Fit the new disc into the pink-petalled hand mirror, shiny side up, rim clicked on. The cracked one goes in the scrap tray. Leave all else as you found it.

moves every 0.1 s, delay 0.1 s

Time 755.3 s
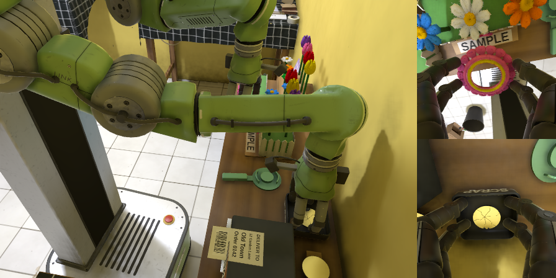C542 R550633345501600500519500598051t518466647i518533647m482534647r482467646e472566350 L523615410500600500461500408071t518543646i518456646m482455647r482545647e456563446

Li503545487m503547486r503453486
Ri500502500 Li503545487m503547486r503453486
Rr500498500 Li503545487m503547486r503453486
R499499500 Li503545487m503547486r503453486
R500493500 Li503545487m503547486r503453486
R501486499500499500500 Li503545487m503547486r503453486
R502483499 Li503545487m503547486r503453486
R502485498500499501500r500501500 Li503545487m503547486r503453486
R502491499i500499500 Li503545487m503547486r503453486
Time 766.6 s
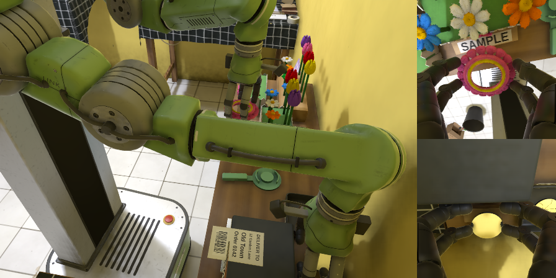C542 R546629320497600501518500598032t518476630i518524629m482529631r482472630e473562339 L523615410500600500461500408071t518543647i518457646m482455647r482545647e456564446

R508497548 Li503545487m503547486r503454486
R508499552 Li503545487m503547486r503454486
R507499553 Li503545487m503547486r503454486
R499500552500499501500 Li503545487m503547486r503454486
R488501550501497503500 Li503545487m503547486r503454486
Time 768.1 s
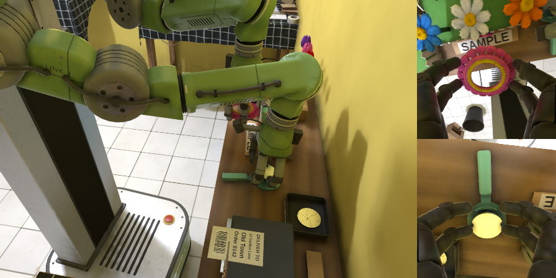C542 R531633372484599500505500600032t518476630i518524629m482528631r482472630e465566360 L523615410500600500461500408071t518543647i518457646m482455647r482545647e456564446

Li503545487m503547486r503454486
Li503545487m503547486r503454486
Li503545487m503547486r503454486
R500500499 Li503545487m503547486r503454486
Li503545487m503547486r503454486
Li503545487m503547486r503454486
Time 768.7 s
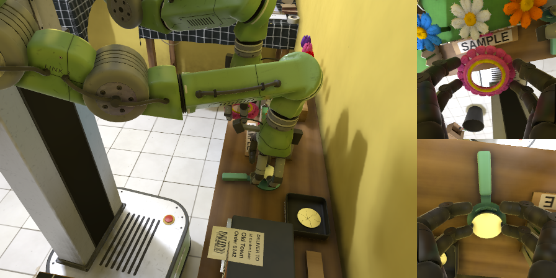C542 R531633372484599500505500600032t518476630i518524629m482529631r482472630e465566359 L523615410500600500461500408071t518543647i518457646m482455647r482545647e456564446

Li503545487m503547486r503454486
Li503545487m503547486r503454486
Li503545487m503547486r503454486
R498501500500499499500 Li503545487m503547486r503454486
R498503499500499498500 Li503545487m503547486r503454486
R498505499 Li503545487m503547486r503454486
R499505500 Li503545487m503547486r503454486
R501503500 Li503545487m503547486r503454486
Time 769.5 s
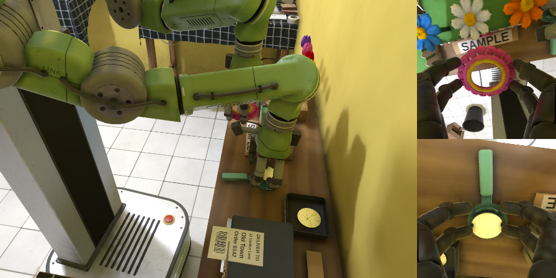C542 R531635371486599500504500600032t518476630i518524629m482529631r482472630e464567359 L523615410500600500461500408071t518543647i518457646m482455647r482545647e456564446

R502501500500499499500 Li503545487m503547486r503454486
R502501500500499496500 Li503545487m503547486r503454486
R499502500500500492500 Li503545487m503547486r503454486
R498502500500500491500 Li503545487m503547486r503454486
R498502500500500492500 Li503545487m503547486r503454486
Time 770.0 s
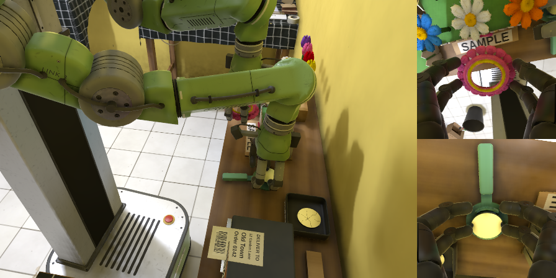C542 R532636371491600500503500600032t518476630i518524629m482529631r482472630e462569359 L523615410500600500461500408071t518543647i518457646m482455647r482545647e456564446

Rt500498500i500502500m500497499r500502499 Li503545487m503547486r503454486
Rt500495501i500505501m500501500r500499500 Li503545487m503547486r503454486
Rt500493501i500508501m500503500r500496500 L500500500i503545487m503547486r503454486
Rm500504500r500496500 Li503545487m503547486r503454486
Rm500503500 Li503545487m503547486r503454486
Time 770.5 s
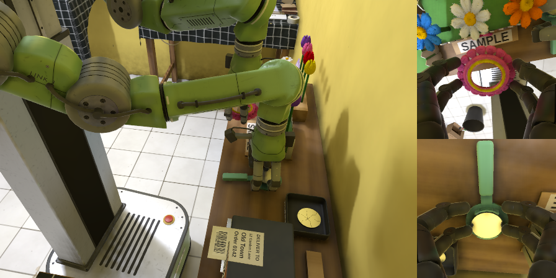C542 R532637371498600500503500600041t518471631i518528630m482529631r482471630e457571359 L523615410500600500461500408071t518543647i518457646m482455647r482545647e456564446

Li503545487m503547486r503454486
Li503545487m503547486r503454486
Rm500502500 Li503545487m503547486r503454486
Li503545487m503547486r503454486
Li503545487m503547486r503454486
R499498500 Li503545487m503547486r503454486
R498490500 Li503545487m503547486r503454486
R494482498500499499500 Li503545487m503547486r503454486
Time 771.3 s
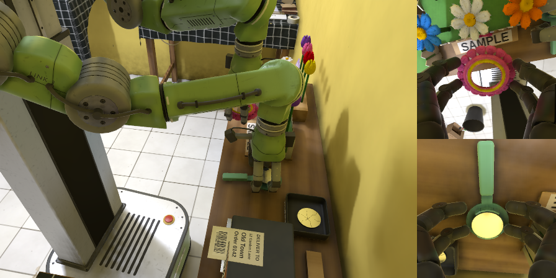C542 R532636371498600500503500600048t518468631i518532630m482532631r482468630e457571359 L523615410500600500461500408071t518543647i518457646m482455647r482545647e456564446

R482480492501495495500 Li503545487m503547486r503454486
R469481486503491492500m500499500 L498499498i503545487m503547485r503454486
R458482482504488490500 L497498491i503545487m503547485r503454486
R455483480504487489500 L496497482500501500500i503545487m503547486r503454486
R455485480503487489500 L495495470500503500500i503545487m503547486r503454486
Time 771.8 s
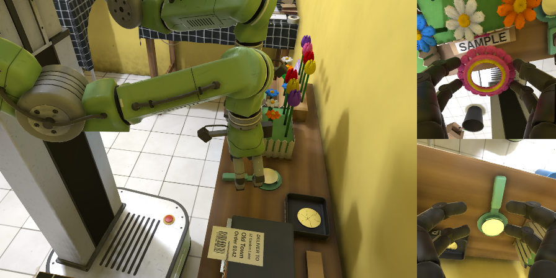C542 R519626366510599505490496599048t518468631i518532630m482532631r482468630e440573355 L523615408500600500461500408071t518543647i518457646m482455647r482545647e456564446

R460486482503488490500 L494494460500504499500i503545487m503547486r503454486
R469489486502491492500 L494495452499504499500i503545487m503547485r503454486
R480493491501494495500 L495496449499504500500i503545487m503547485r503454486
R489497496 L501501449499505500500i503545487m503547486r503454486
R496499498500499499500 L510508453499504500500i503545487m503547486r503454486
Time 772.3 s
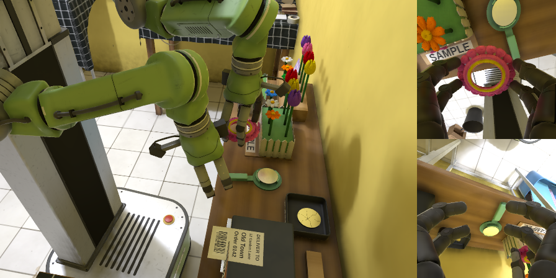C542 R504620359523597512473495596048t518468631i518532630m482532631r482468630e414573353 L520613385500600501455501411071t518543647i518457646m482455647r482545647e463562438

Re498499500 L522519465499501500500i503545487m503547486r503454486e526506472
L531527478499498500500i503545487m503547485r503454486
L533531490499497499500i503545487m503547485r503454486
L530529496499497499500i503545487m503547486r503454486
L519525499i503545487m503547486r503454486
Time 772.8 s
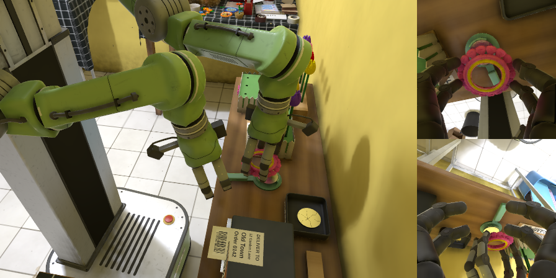C542 R503621358524596512473495596048t518468631i518532630m482532631r482468630e412572353 L533625371499600501455501411071t518543647i518457646m482455647r482545647e476563425

L509518500i503545487m503547486r503454486
L502511501i503545487m503547485r503454486
Li503545487m503547485r503454486
L499500502499500499500i503545487m503547486r503454486
Li503545487m503547486r503454486
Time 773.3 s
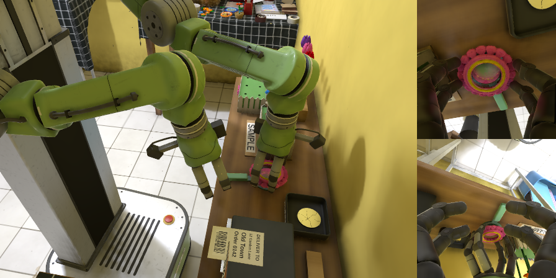C542 R503620359524596512473495596048t518468631i518532630m482532631r482468630e412572353 L537631371500600500456500410071t518543647i518457646m482455647r482545647e480565423

Li503545487m503547486r503454486
Li503545487m503547485r503454486
Li503545487m503547485r503454486
R499500501 Li503545487m503547486r503454486
Li503545487m503547486r503454486
Li503545487m503547486r503454486
Li503545487m503547485r503454486
Li503545487m503547485r503454486
Li503545487m503547486r503454486
L499501500i503545487m503547486r503454486
L499504501i503545487m503547485r503454486
L499507501i503545487m503547485r503454486
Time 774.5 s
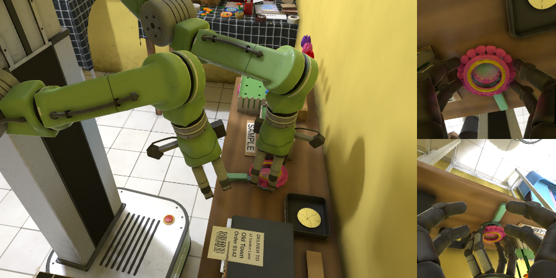C542 R503621359524596512473495596048t518468631i518532630m482532631r482468630e412572353 L537632371500600500456500410071t518543647i518457646m482455647r482545647e480565423

L500508501i503545487m503547485r503454486
L500509501500500500500i503545487m503546486r503454486
L499510501i503545487m503546486r503454486
L499512501i503545487m503546486r503454486
R500500501 L498517501i503545487m503547486r503454486
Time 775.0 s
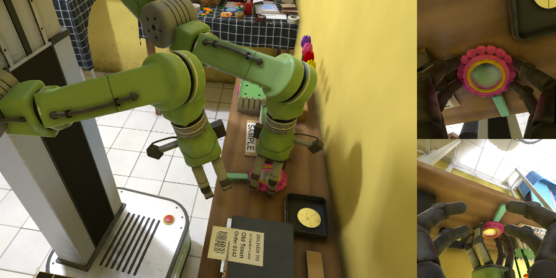C542 R503621359524596512473495596048t518468631i518532630m482532631r482468630e412572353 L537635371500600500456500410071t518543647i518457646m482455646r482545646e480566423

L498518501t500469493m500547487r500454487
L498517502
L498513502
L498506502
L499501502
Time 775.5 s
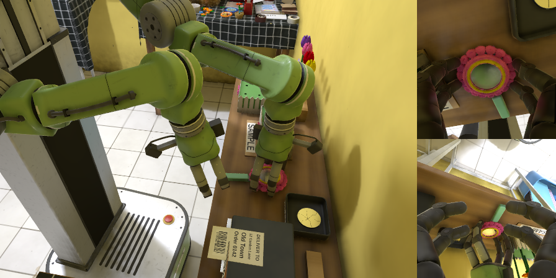C542 R503621359524596512473495596048t518468631i518532630m482532631r482468630e412572353 L537636371501600499456500410070t519543646i518456646m482455646r482544646e480566423

L499497502
L498495501
L498495501
hold
hold
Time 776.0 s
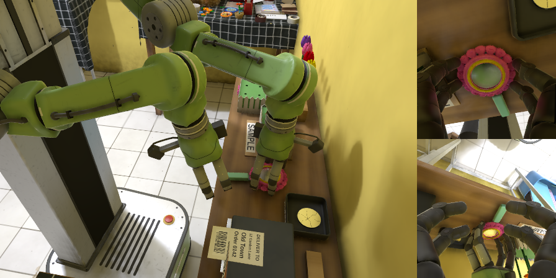C542 R504621359524596512473495596048t518468631i518532630m482532631r482468630e412572353 L537634371500600500456500410070t519543646i518456646m482455646r482544646e480566423

hold
hold
L500502500
L500504500t499477496i500535493m500536493r500464493
L499503501500501501500t500492499i500513499m500513499r500487499
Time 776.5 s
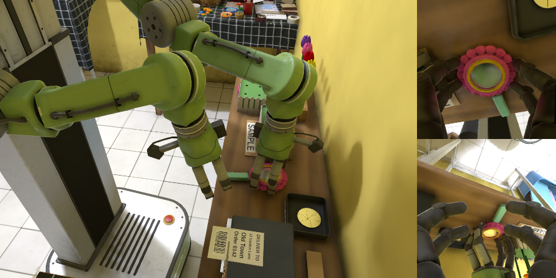C542 R503621359524596512473495596048t518468631i518532630m482532631r482468630e412572353 L537635371500600500456500410070t519543646i518456646m482455646r482545646e480566423

Lt500501500i500499500m500499500r500501500
L499500501500500500500t500501500i500499500m500499500r500501500
Lt500501500i500499500m500499500r500501500
Lt500501500i500499500m500498500r500501500
Lt500503500i500497500m500497500r500503500
hold
L499499501m500499500
L499494500i500499500m500501500r500499500
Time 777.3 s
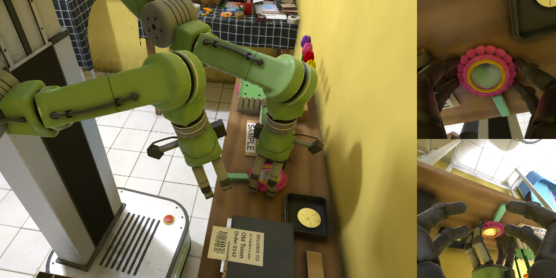C542 R503621359524596512473495596048t518468631i518532630m482532631r482468630e412572353 L537635371500600500456500410080t519548646i518452647m482450646r482549646e480566423

L499486500t499500500i500501500r500499500
L499475500
L499466501
L500458501e501487499
L499456501e502487498
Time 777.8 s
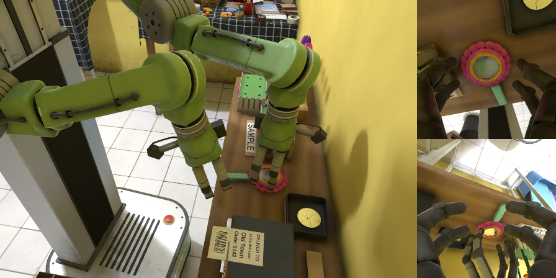C542 R503621359524596512473495596048t518468631i518532630m482532631r482468630e412572353 L537626371500600500456500410081t518548646i518452647m482451646r482549646e480563423

L500463500
L499475500
L499488501
hold
hold
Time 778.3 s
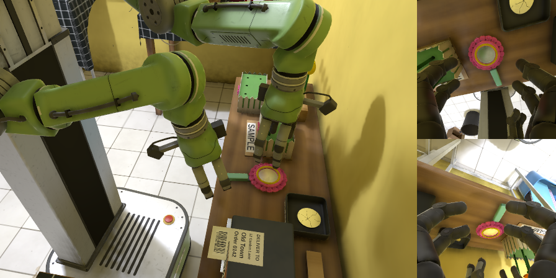C542 R503621359524596512473495596048t518468631i518532630m482532631r482468630e412572353 L537611371500600500456500410080t518548646i518452647m482451646r482549646e480558423

hold
hold
hold
hold
hold
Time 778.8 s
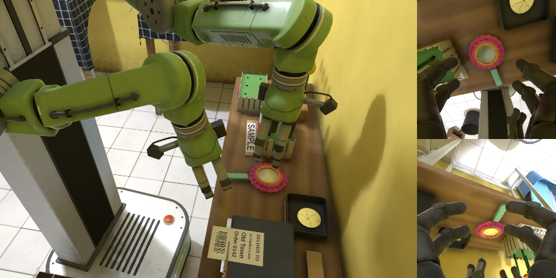C542 R503621359524596512473495596048t518468631i518532630m482532631r482468630e412572353 L537611371500600500456500410080t518548646i518452647m482451646r482549646e480558423

hold
hold
hold
hold
hold
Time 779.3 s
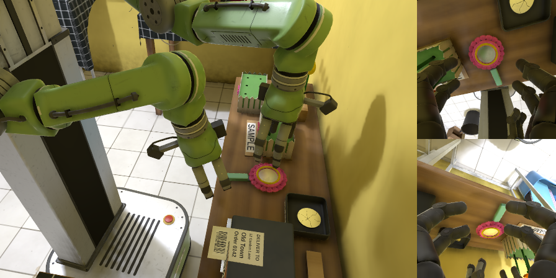C542 R503621359524596512473495596048t518468631i518532630m482532631r482468630e412572353 L537611371500600500456500410080t518548646i518452647m482451646r482549646e480558423

done
